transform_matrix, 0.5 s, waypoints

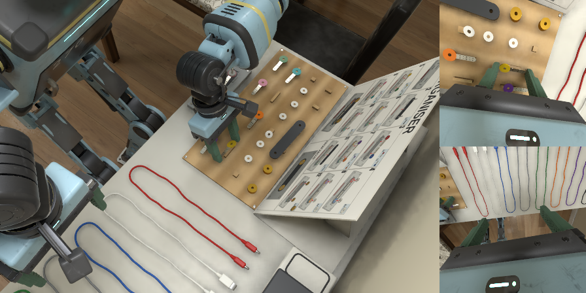R 425 -345 272, 0 1 -100, 0 -100 -1, 110. L 466 5 17, 33 -6 -94, -8 -100 3, 56. Base. Camera 660 -363 813, -23 40 -89, 84 53 2
right matrix: 1.000 0.001 0.001 0.425 0.001 -1.000 0.008 -0.345 0.001 -0.008 -1.000 0.272; gripper: 0.110
left matrix: 0.939 -0.084 0.332 0.466 -0.068 -0.996 -0.060 0.005 0.336 0.034 -0.941 0.017; gripper: 0.056
base: 0.000 0.000 0.000

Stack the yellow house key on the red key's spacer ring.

left matrix: 0.939 -0.082 0.333 0.462 -0.066 -0.996 -0.059 0.006 0.336 0.033 -0.941 0.026; gripper: 0.047
